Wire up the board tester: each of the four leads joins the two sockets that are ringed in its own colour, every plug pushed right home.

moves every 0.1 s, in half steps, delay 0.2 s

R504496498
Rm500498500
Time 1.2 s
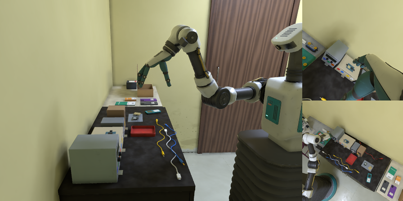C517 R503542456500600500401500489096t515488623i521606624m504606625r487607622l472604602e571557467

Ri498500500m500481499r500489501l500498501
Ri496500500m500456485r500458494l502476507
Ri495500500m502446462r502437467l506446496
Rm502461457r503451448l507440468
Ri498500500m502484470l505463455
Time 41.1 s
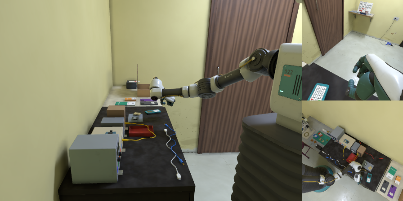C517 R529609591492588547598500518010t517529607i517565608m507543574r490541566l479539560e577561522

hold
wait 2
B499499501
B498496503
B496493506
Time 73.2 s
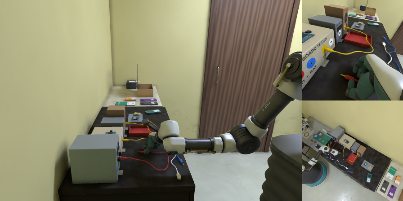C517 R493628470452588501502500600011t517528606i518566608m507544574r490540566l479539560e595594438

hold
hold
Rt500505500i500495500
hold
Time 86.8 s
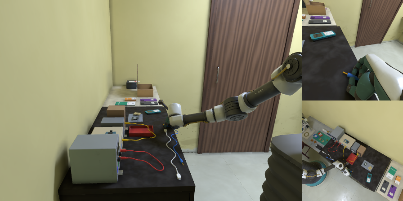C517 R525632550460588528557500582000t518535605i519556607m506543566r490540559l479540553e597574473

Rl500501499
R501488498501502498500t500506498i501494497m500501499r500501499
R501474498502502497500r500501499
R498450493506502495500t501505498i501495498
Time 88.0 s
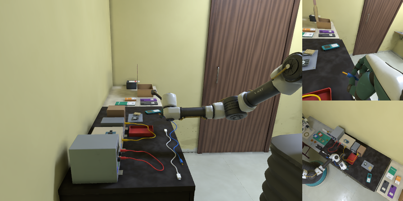C517 R517608533468587536554486583000t518535606i519555608m506545564r490542557l479541552e598573474

R451486394489480504500t501505498i501495497
R453500396483478503500t501503499i501497499
R454510397480476503500t500502499i500498499m500500501r500500501l500499501
R453520398479474502500m500499502r500499501
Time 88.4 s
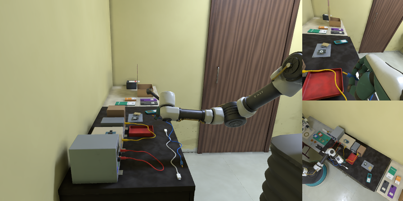C517 R507604513462588528544491589000t518535606i519555608m506545563r490543556l478542551e594578466

R452524400479472502500r500499501l500499502
R452530403479472502500t501503499i501497498m500500502r500499501
R454534404480472500500
R452540407478472499500
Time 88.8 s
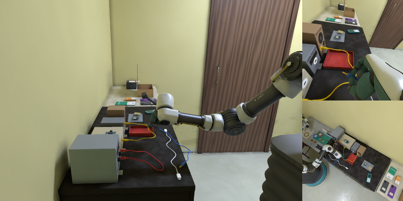C517 R498608492458590508528505596000t518535606i519555608m506544565r490542558l478541553e590583457

R449542410478472499500
R449542420481472499500
R449538435484474501500t500504499i500496498l501500500
R446528458489480502500t500505498i500495498m500500499r499501499l501500499
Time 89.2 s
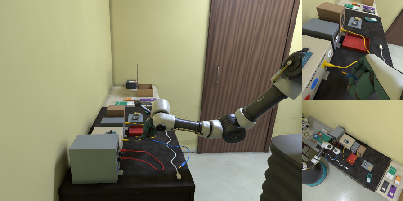C517 R488617474459590487509518598000t518535606i519555608m506545566r490542558l478541553e585586446

R447516481493486502500i501494497m500500498
R460506498496492502500t501506497r500501498l500501499
R474500501497496500500t501507497i501493496m500500498l500501499
R490496503t501506497i501494496
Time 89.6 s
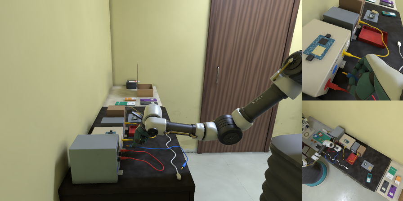C517 R477622466461589476496525597000t518535606i519555608m506545564r490543557l479541552e577584439

Rt501504498i501496497
R503494500t501503499i501497498m500500501r500500501
Rm500500502l500499501
Rr500499502
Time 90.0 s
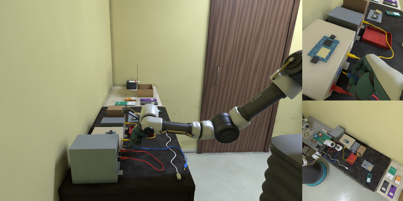C517 R474623467462589474496526596000t518535606i519555608m506545563r490543556l478542551e574582438

Rm500500502
hold
hold
R500496497502494494500
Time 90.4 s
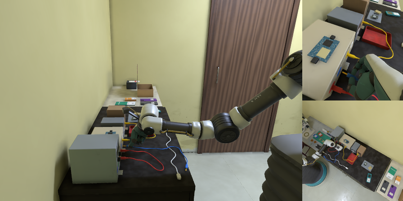C517 R474622467461589474496526596000t518535606i519555608m506545566r490542558l478541552e574582438

R497494498501490488500
R494494498501492488500
R494496498
R496496499
R496494499
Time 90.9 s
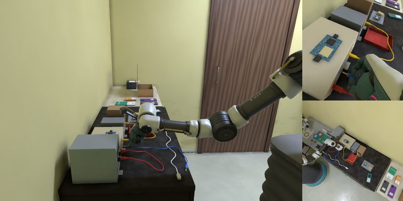C517 R474622467467590473493526596000t518535606i519555608m506545566r490542558l478541552e571579438

R496494499
R495496496
hold
hold
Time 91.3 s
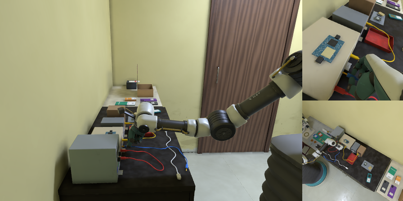C517 R472622467468591473493526596000t518535606i519555608m506545566r490542558l478541552e569578437

hold
hold
Rt501505497i501494497l501500501
Rt501509496i501492495m500500499l501500500
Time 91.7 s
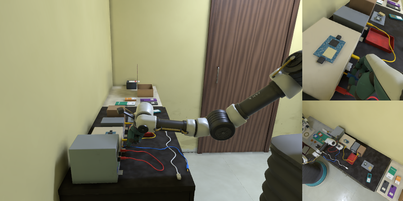C517 R472622467468591473493526596000t518535606i519555608m506545566r490542558l478541552e568578436

R500496500500500503500i501491495m500500498r499501499
R498496499r499501498l500501499
R496496499499502504500m500500498l500501499
R492496497500504507500t501510495i502490494l500501499
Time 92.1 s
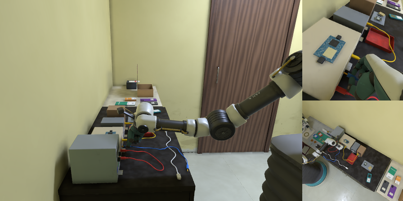C517 R472622467468591473493526596000t518536606i519555608m506545565r490542558l479541553e568578436

R490496497500504507500t502512494i503489493
R488496496500504507500t502514492i503487491r500500499
R488494496500502507500t503516491i504485490
R487494498498502509500t503517490i504484489
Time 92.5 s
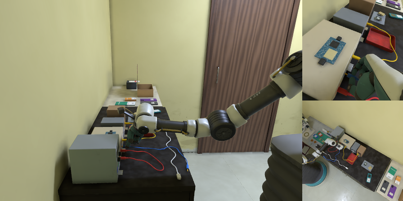C517 R470622467464590474493526596000t518536606i519555608m506545563r489543557l478542551e569578436

R487494498498504509500t504519488i504482487
R485494497500504507500
R484494495501504508500
R484496495501504508500
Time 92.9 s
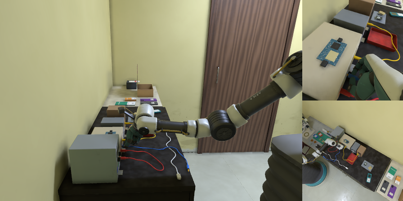C517 R469622466460588474494526596000t517536606i519555608m506545563r490543556l478542551e569578436

R485496497498502509500
R482496497500502507500
hold
R482494497500500503500t504518489
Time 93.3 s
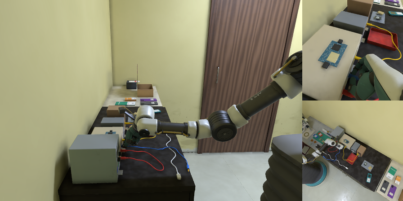C517 R467622466455586475496525597000t516536606i519555608m506545563r490543556l478542551e569578435

hold
hold
hold
R492496497t503510495i502490494
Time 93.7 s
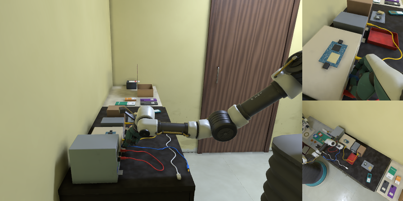C517 R467622466454585475496526597000t515536605i519555608m506545563r490543556l478542551e569578435

R500496497t501500500i500499500
R504496498t500498500i500502500
R507496498t500495502i499504500
R508496496500500500500t500491501i499511499m500499503r500499502l500499501
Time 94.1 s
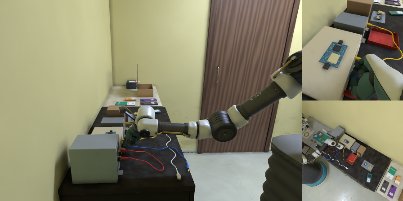C517 R466622466453585475495526597000t514536605i519555609m506545563r490543556l478542551e569579435

R510492497t502491501i499511499m500500506r500499504l501498505
R518480499500500503500t503497500i500506499m500500506l500499503
R531466498502496504500i500501500m500500506r500499506l501498503
R552456496505488506500m500499505l501498503
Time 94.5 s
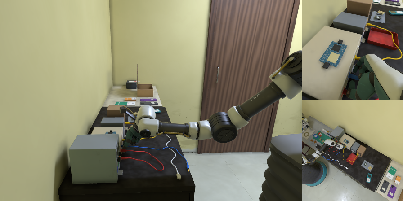C517 R467621466453585475495526597014t515526606i517567608m506544567r490542559l478540554e571580436

R571448495508478509500m500500504r500499505
R588454488513468509500r500500502
R599460481517460510500m500500501r500500502l500500501
R605472473520456507500r500500501l500500501
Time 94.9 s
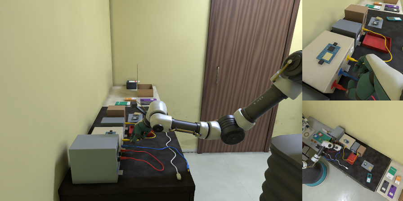C517 R478613466451583474485521597012t517528606i518566608m506544573r490540565l479538558e582586443

R604480467521452505500
R602488463519452501500l500501501
R601498460518452499500
R600506459517452497500
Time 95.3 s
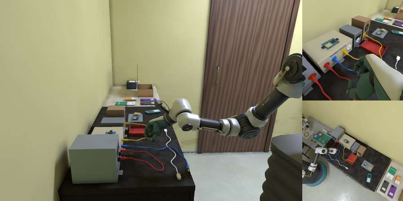C517 R498609461455585472456507590012t517528606i518566608m506543574r490540566l478538559e606589458

R596512457518452496500
R594518457518452493500
R591526458516452492500
R584534463513454489500
